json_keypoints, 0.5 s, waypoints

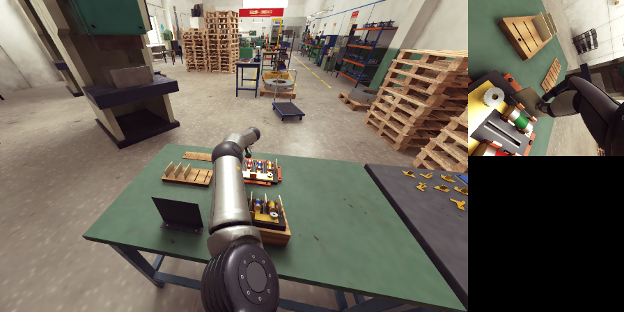R 184 -743 923, -2 -23 -97, 100 -9 0, 0, tips 13 33 105, 14 45 106, 6 38 54, -9 36 48. Base. Head -80 38. Camera 65 -88 1456, 14 -78 -62, -98 -17 0
{"arm": {"points": [186.0, -716.1, 1040.2, 173.8, -742.5, 923.3, 193.7, -744.2, 923.3], "thumb": [12.9, 33.4, 104.8], "index": [13.6, 45.3, 106.0], "middle": [5.7, 37.6, 53.6], "ring": [-8.8, 36.1, 47.5]}, "base": [0.0, 0.0, 0.000], "head": [-1.396, 0.662]}

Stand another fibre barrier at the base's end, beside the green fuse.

{"arm": {"points": [172.2, -725.9, 1037.4, 168.0, -745.4, 918.6, 188.4, -747.2, 920.0], "thumb": [14.6, 42.6, 101.9], "index": [14.7, 36.5, 102.9], "middle": [5.7, 37.6, 53.5], "ring": [-8.7, 36.2, 47.4]}, "base": [-0.5, 0.0, 0.000], "head": [-1.393, 0.662]}
